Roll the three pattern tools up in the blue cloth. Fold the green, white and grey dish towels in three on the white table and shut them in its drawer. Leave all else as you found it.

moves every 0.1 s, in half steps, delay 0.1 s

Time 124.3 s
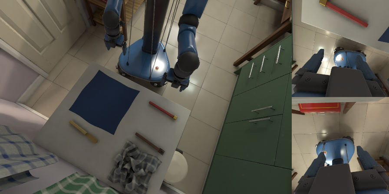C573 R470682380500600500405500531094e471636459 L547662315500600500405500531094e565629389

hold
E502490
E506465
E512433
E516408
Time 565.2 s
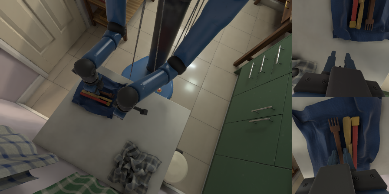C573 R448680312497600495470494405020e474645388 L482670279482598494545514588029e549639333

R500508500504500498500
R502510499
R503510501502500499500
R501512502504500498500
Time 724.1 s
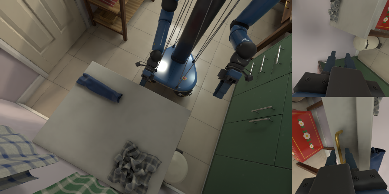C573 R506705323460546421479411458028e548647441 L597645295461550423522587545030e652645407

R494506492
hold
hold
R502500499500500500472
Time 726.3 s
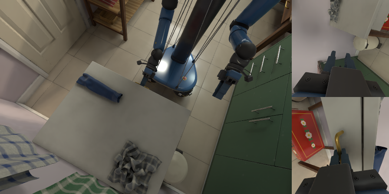C573 R509707329460546421479411459010e549647447 L596645295461550423522587545030e652645407

R531498565
R533500564
R531500565
R531500565
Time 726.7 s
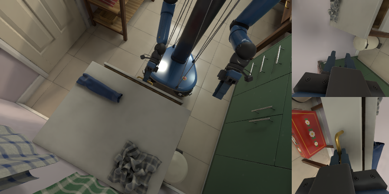C573 R514707340460546421479411459010e551645458 L596645295461550423522587545030e652645407

R531500565
R531500565
R531500563
R531500563
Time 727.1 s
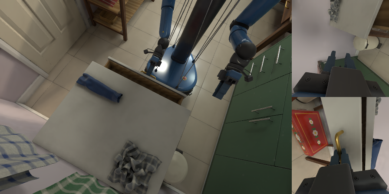C573 R521706352460546421479411459010e551642468 L596645295461550423522587545030e652645407

R531502565
R531502565
R531502565
R528502558
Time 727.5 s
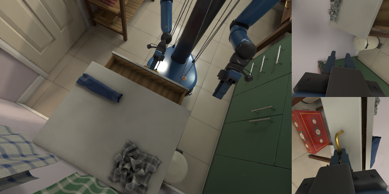C573 R526706362459546421480411459010e546639477 L596645295461550423522587545030e652645407

R523502547
R514502533
R509502522
hold
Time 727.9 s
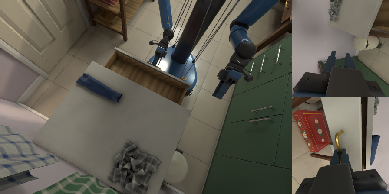C573 R529706369459546421479411459010e539636482 L596645295461550423522587545030e652645407

hold
hold
R505502515504500498500
R508502521505500497500
R510502524507500497500
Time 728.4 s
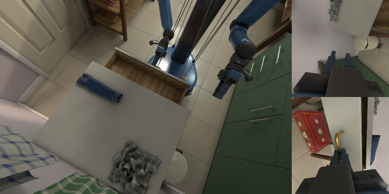C573 R530706369460546421479411459010e539636482 L596645295461550423522587545030e652645407

R510502526507500497500
R510502524507500497500
R510502524507498497500
R510502524507498497500
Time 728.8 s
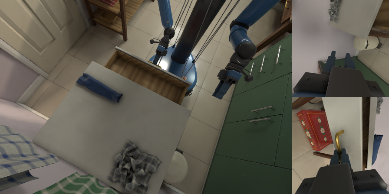C573 R531706372460550423478413455010e536635483 L596645295461550423522587545030e652645407

R510502524507500497500
R510502524507500497500
R510502524506500495500
R510504524506500495500
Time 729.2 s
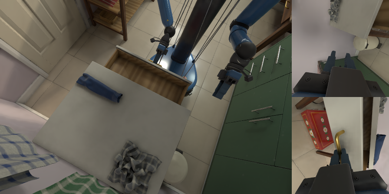C573 R532707374461554425476416452010e534634484 L596645295461550423522587545030e652645407

R510504524507500497500
R510504524507500497500
R510504524506498495500
R510504524506498495500
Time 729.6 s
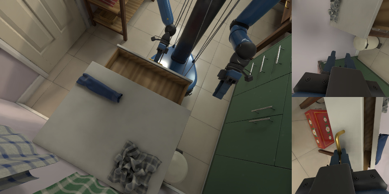C573 R533707377462557427474418449010e532634485 L596645295461550423522587545030e652645407

R510504524507500497500
R510504524509500496500
R510504524509500496500
R510504524506500495500
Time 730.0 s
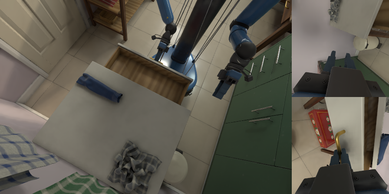C573 R534707379464560429473420446010e530633486 L596645295461550423522587545030e652645407

R509504522506500495500
R509504522509500496500
R510504524509500496500
R510504524506500495500
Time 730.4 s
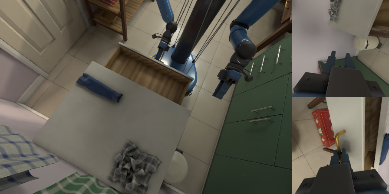C573 R536707381465564432471423443010e527632486 L596645295461550423522587545030e652645407

R509504522506500495500
R510504524508500494500
R510504524508500494500
R510504524508500494500
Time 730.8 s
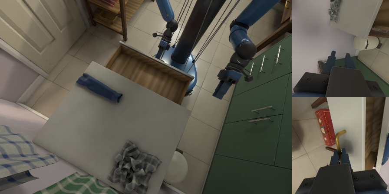C573 R537707383466567434470426440010e525631486 L596645295461550423522587545030e652645407

R510504524508500494500
R509504522506500495500
R509504522506498495500
R510504524508498494500
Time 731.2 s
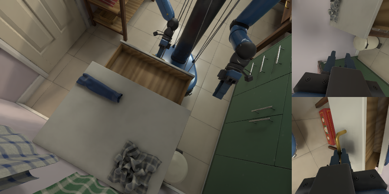C573 R538707386467570437468429437010e522630486 L596645295461550423522587545030e652645407

R510506524509500496500
R507506523509500496500
R505504520
hold
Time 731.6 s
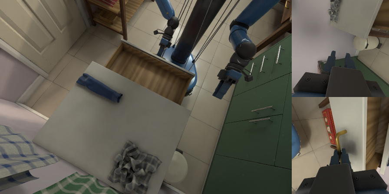C573 R540707389469574439467432434010e520629486 L596645295461550423522587545030e652645407

hold
R501498502500500500500
hold
hold
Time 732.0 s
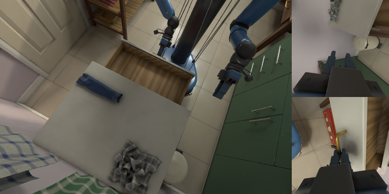C573 R540707389470574440467433434010e520629486 L597645295461550423522587545030e652645407

hold
R500500500
hold
hold
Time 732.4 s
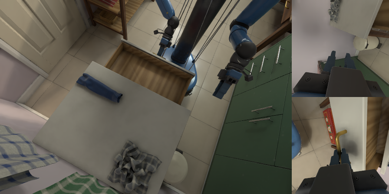C573 R540707389470574440467433434010e520629487 L597645295461550423522587545030e652645407

hold
hold
hold
hold
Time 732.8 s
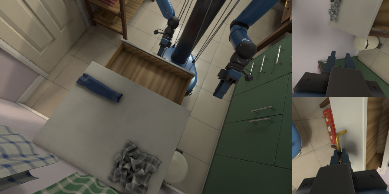C573 R540707389470574440467433434010e521629487 L597645295461550423522587545030e652645407

hold
hold
R499500498500500500518
hold
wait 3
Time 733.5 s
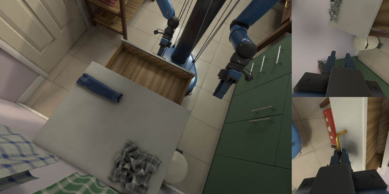C573 R540707389470574440467433434010e521629487 L597645295461550423522587545030e652645407

hold
R501500502
hold
hold
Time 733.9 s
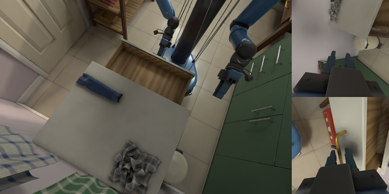C573 R540707389470574440467433434028e521629487 L597645295461550423522587545030e652645407

R505494515502500499500
R510486531504500498500
R510470531504500498500
R510454524504502498507
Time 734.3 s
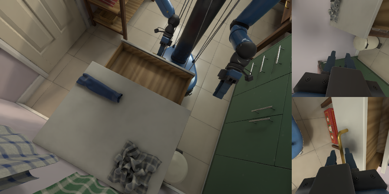C573 R541705392470575441466434433028e514628484 L597645295461550423522587545030e652645407

R504440509509502496500
R496432495514500493513
R491428486516500492500
R489426478514500493500
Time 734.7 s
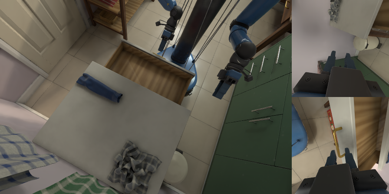C573 R541693395473580447464440429028e514624490 L596645295461550423522587545030e652645407

R482430467507500497505
R470436448495500503500
R461442434486500507503
R459446429482500509500
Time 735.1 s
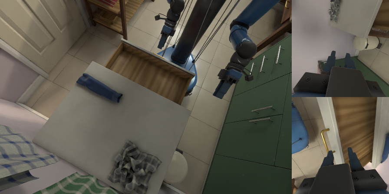C573 R539679389475584451462445426044e538628495 L597645295461550423522587545030e652645407

R458448427480500510503
R458448427481500511500
R460446426481500511503
R461448428482500509500
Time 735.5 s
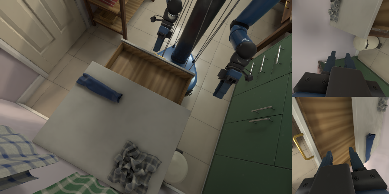C573 R528666371469573439467432435050e550635486 L597645295461550423522587545030e652645407

R459448429482500509503
R459446429480500510500
R459446429480500510503
R461448428482500509500
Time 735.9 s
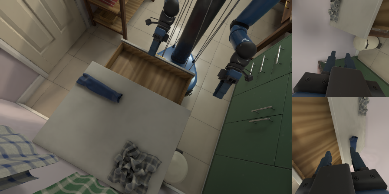C573 R519654355464561430472421445056e554641471 L597645295461550423522587545030e652645407

R464450435484500508500
R471462450487500506500
R482474467491500504500
R491486486
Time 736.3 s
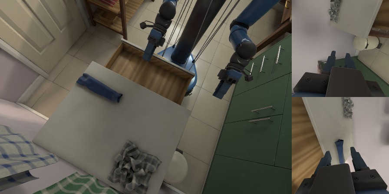C573 R511644341461551423477414455059e552645457 L597645295461550423522587545030e652645407

hold
R501500502498500501500
hold
hold
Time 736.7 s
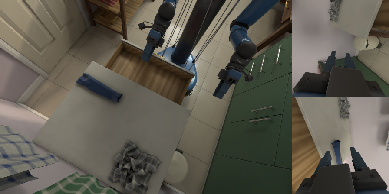C573 R510642339461548422478412457059e552645456 L597645295461550423522587545030e652645407

R500502500 L500502500
R500514500e499516498 L500514500e500514500
R500530500e499534498 L500532500e500534500
R500542500e499542498 L500542500e500542500
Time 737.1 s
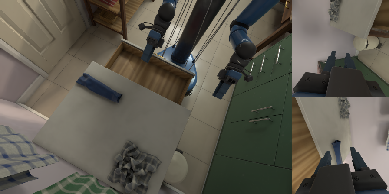C573 R510643339461548422478412457059e552647456 L597646295461550423522587545030e652647408

R500544500e500542500 L500542500e501540502
R500538500e499540498 L500538500e500540500
R500524500e498532496 L500524500e499530498
hold
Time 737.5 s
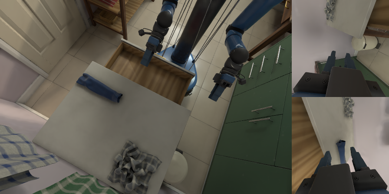C573 R510653339461548422478412457059e552656456 L597656295461550423522587545030e652656408

hold
hold
hold
hold
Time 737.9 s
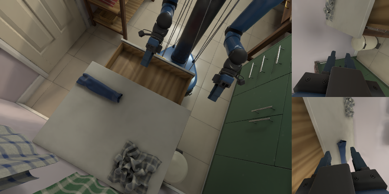C573 R510654339461548422478412457059e552657456 L597657295461550423522587545030e652657407

B501500500
B508500500
B517500500
B526500500
B532500500
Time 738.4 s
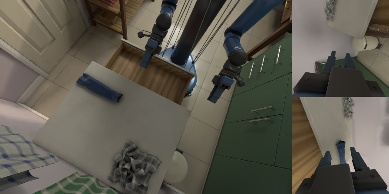C573 R508653335461548422478412458059e551657453 L595656292460550423522587544030e650657404

B534500500
B532500500
B526500500
B518500500
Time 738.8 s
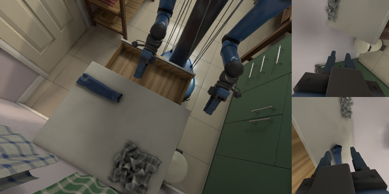C573 R501654321461548422478413457059e544657440 L588657277461550423522587545030e644657391

hold
hold
hold
hold
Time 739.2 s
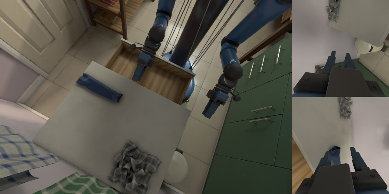C573 R500654318461548422478413457059e542657435 L586657274461550423522587545030e642657387

hold
hold
L499502498
hold
